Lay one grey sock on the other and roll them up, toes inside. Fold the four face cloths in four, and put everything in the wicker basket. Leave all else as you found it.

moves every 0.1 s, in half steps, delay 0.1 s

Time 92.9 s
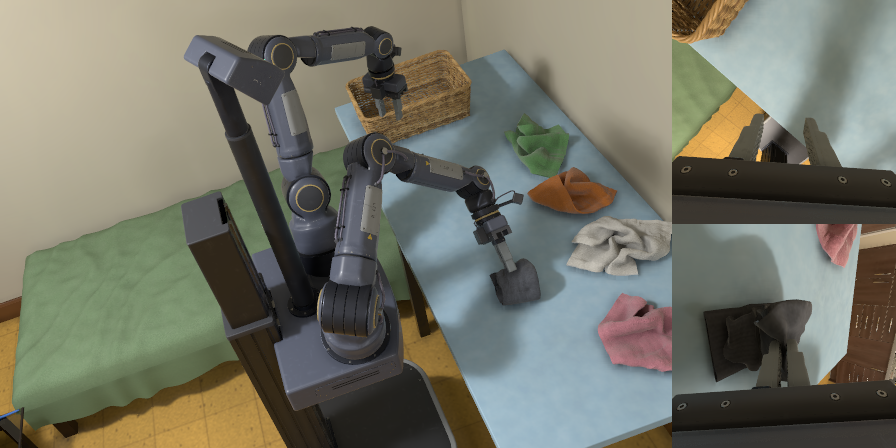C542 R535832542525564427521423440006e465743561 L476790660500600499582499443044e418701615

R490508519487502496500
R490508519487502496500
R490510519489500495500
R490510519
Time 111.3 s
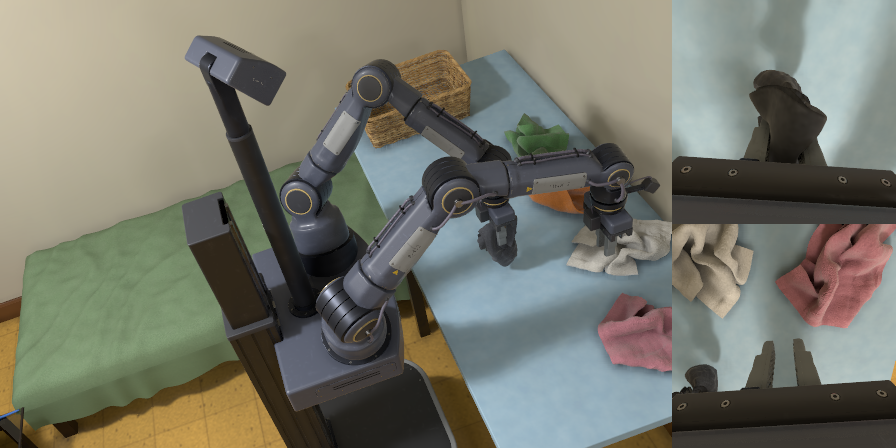C542 R582797517500600500526500403020e505723505 L531817556500600500526500403025e475717593

hold
hold
hold
hold
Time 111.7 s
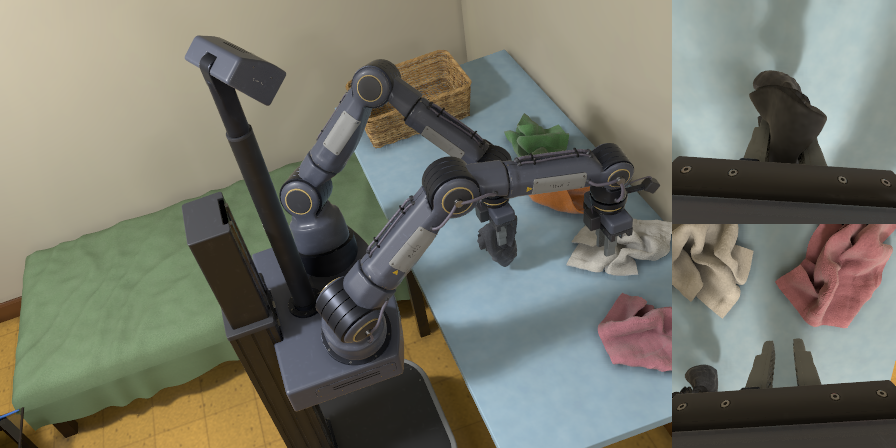C542 R582797517500600500526500403020e505723505 L531817556500600500526500403025e475717593

hold
hold
hold
hold
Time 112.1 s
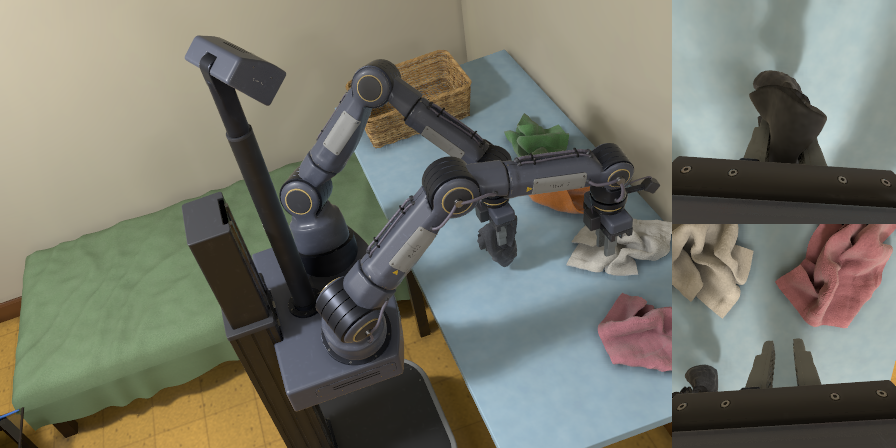C542 R582797517500600500526500403020e505723505 L531817556500600500526500403025e475717593

hold
hold
hold
hold
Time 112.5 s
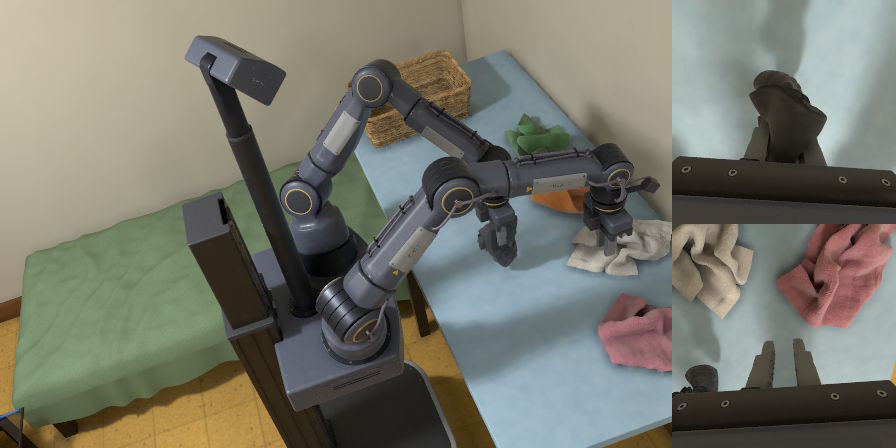C542 R582797517500600500526500403020e505723505 L531817556500600500526500403025e475717593

hold
hold
hold
hold
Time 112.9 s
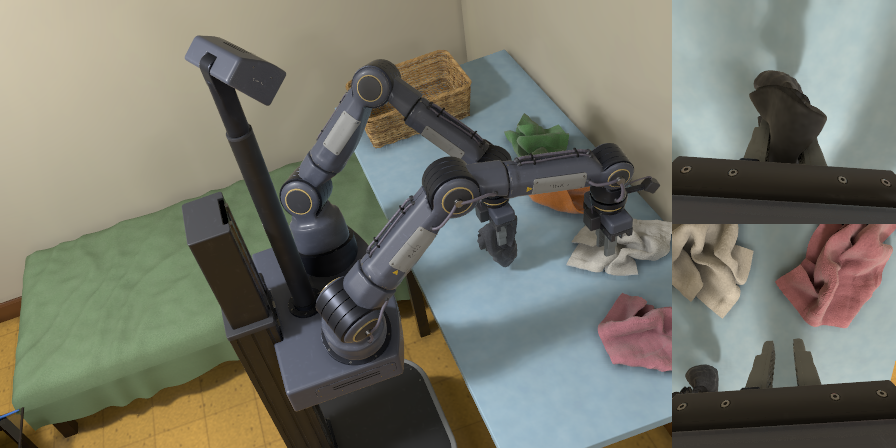C542 R582797517500600500526500403020e505723505 L531817556500600500526500403025e475717593

hold
hold
B500501500
B500503500
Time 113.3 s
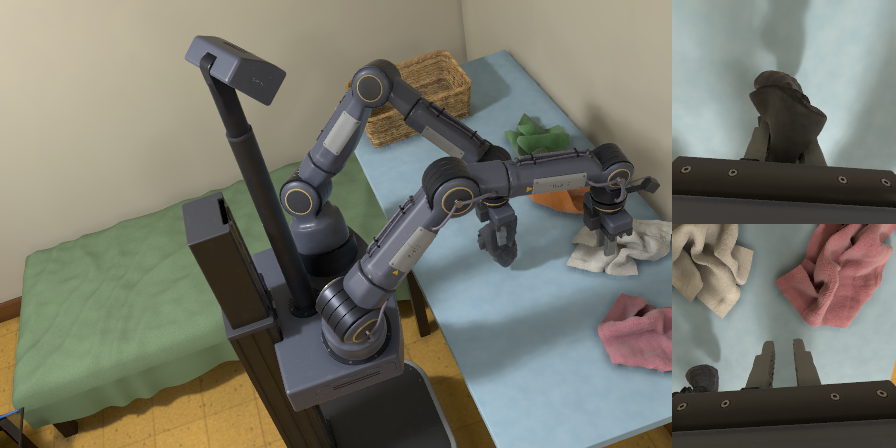C542 R582797517500600500526500403020e505723505 L531817556500600500526500403025e475717593

B501505500
B501506500
B501507500
B501508500
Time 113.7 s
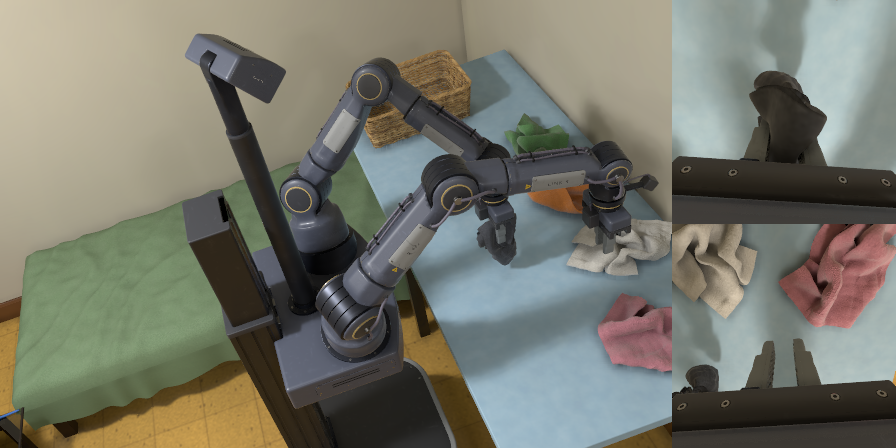C542 R582797519500600500526500403020e505723507 L531817558500600500526500403025e475717594

B501509500
B501510500
B501511500
B501510500
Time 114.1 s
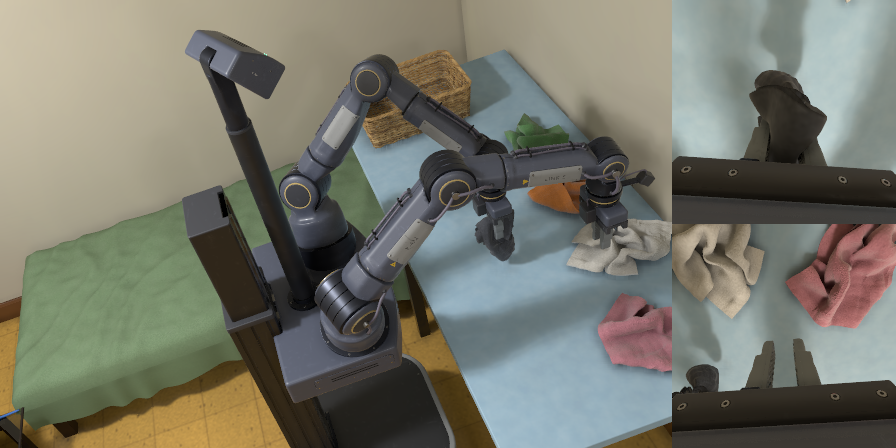C542 R581797523500600500525500403020e504723511 L530817562500600500526500403025e474717598

B502510500
B502510500
B501510500
B501509500
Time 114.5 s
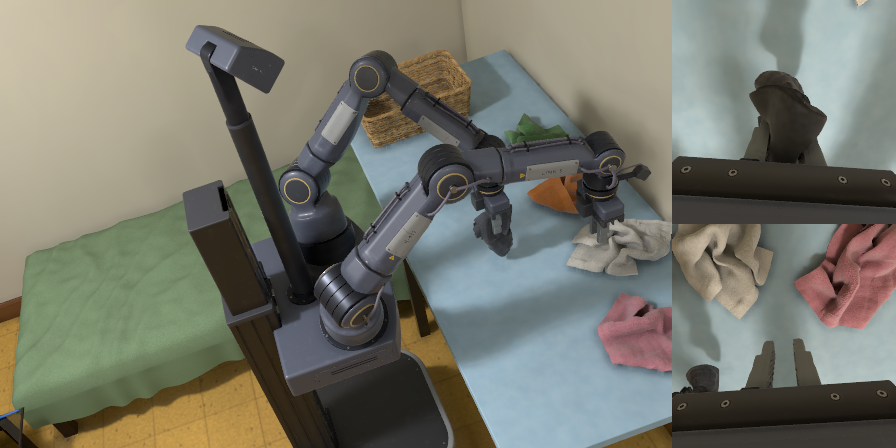C542 R581797528500600500525500403020e504723515 L530817566500600500526500403025e474717603

B501508500
B501506500
B500505500
B500504500
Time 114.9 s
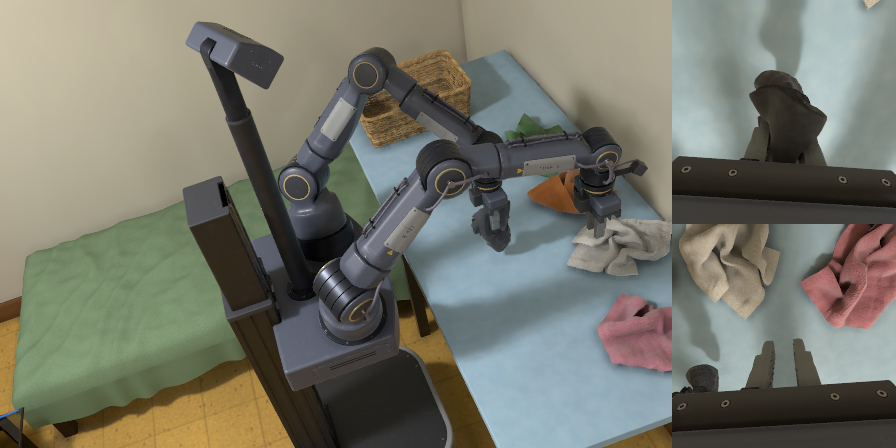C542 R580797531500600500526500403020e503723519 L529817570500600500526500403025e473717606

hold
hold
B501501500
B501503500
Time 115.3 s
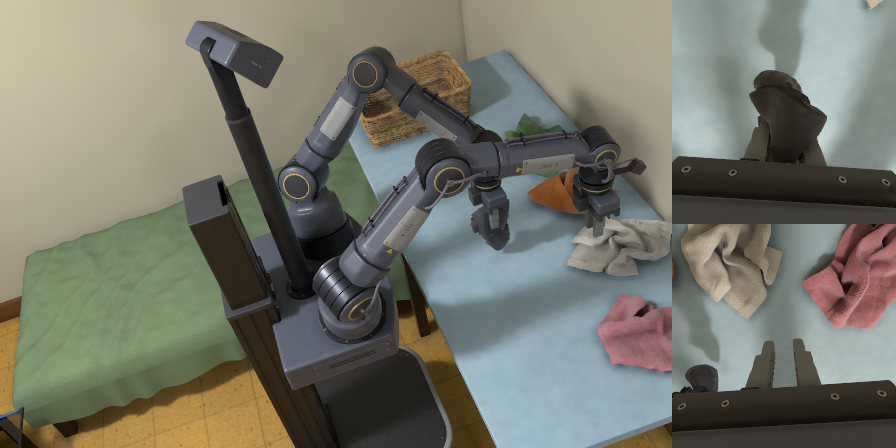C542 R580797532500600500526500403020e503723520 L529817570500600500526500403025e473717607

B501504500
B500506500
B500507500
B501508500
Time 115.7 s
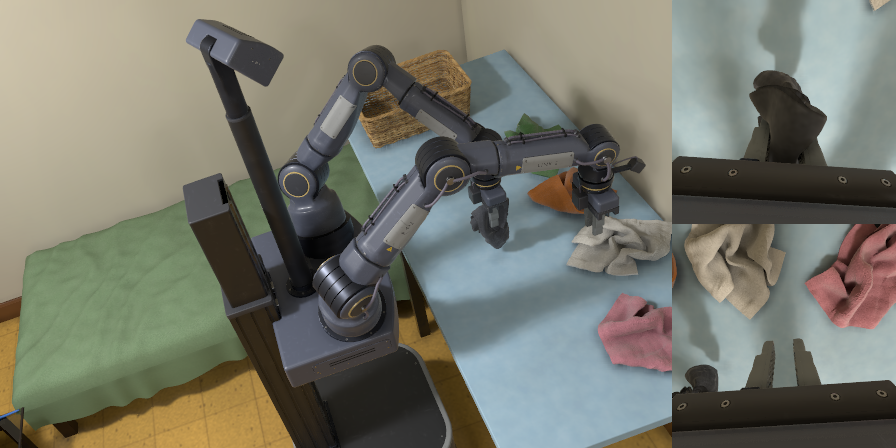C542 R580797533500600500525500403020e503723521 L529817572500600500526500403025e473717609

B502509500
B501510500
B501510500
B501510500
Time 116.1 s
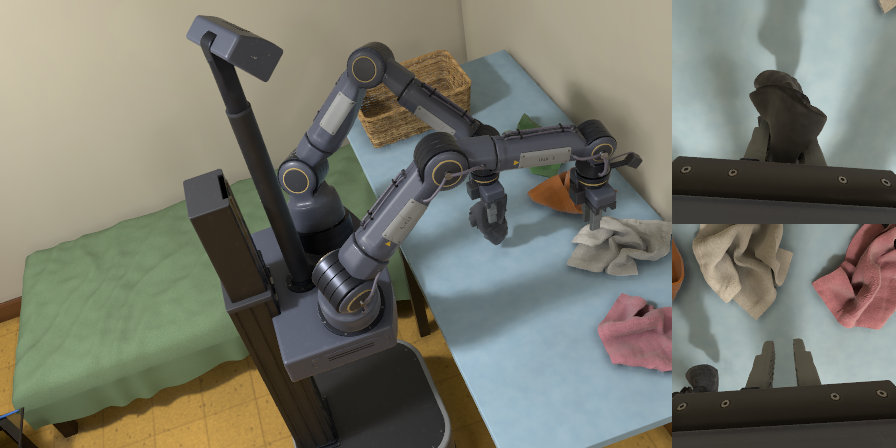C542 R579797538500600500526500403020e503724525 L528817576500600500526500403025e472717613

B501510500
B501510500
B502510500
B502509500
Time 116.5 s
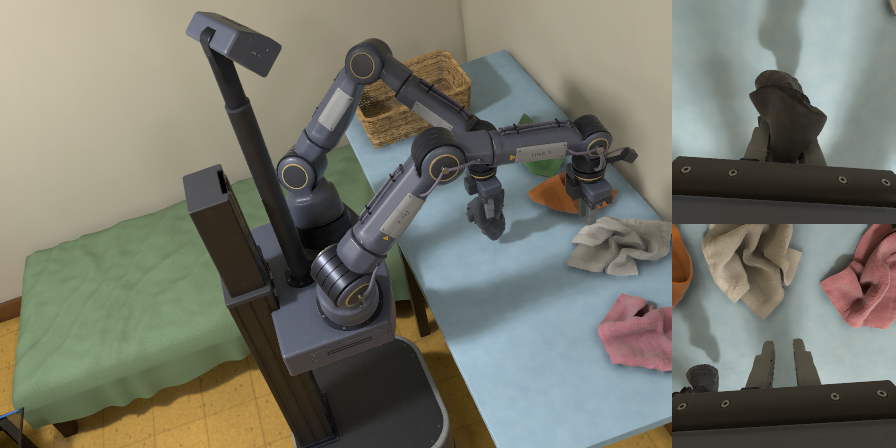C542 R578797542500600500525500403020e502723529 L527817580500600500526500403025e472717617

B501507500
B500506500
B500505500
B501504500
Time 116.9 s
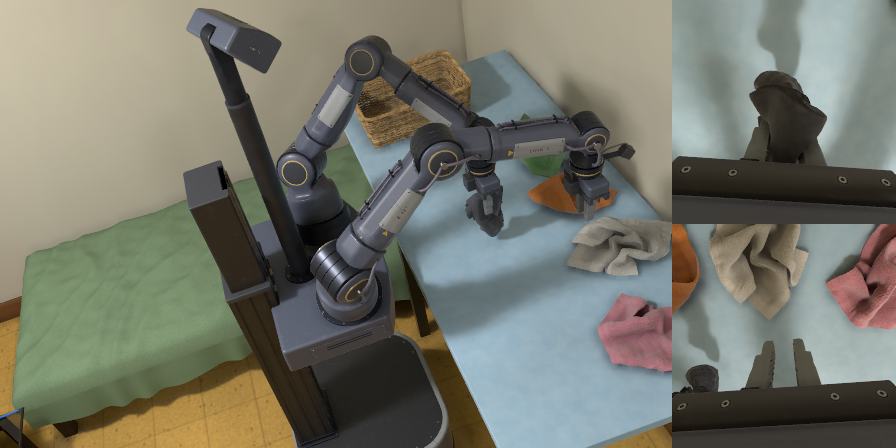C542 R578797545500600500525500403020e501723533 L527817584500600500526500403025e471717620

hold
B500503500
B501511500
B503522500
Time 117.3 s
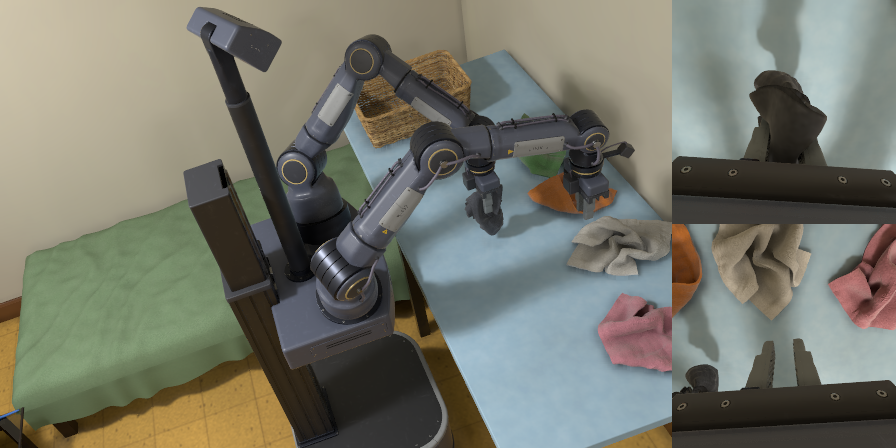C542 R578797546500600500526500403020e501723534 L527817585500600500526500403025e471717622

B504527500
B502519501
hold
hold
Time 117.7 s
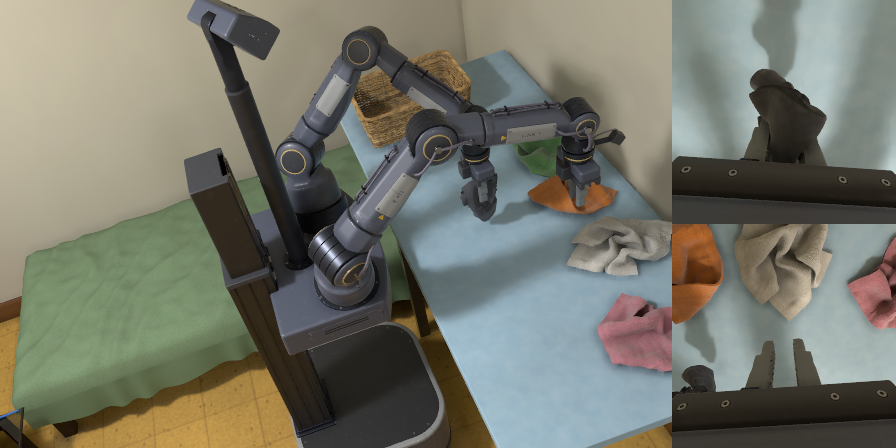C542 R576796557500600499526499403020e500724544 L526817596500600500526500404025e470717631

hold
hold
hold
hold
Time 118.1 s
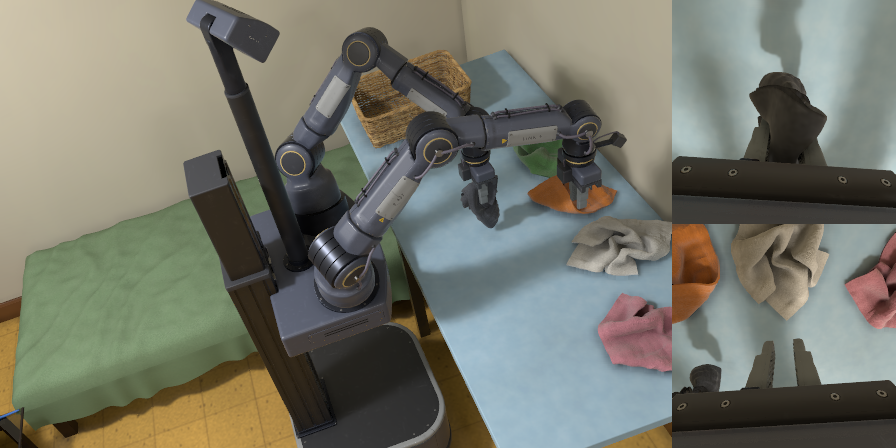C542 R577797555500600500526500403020e500723543 L526817594500600500526500403025e470717631

hold
hold
hold
L495486511500504500500
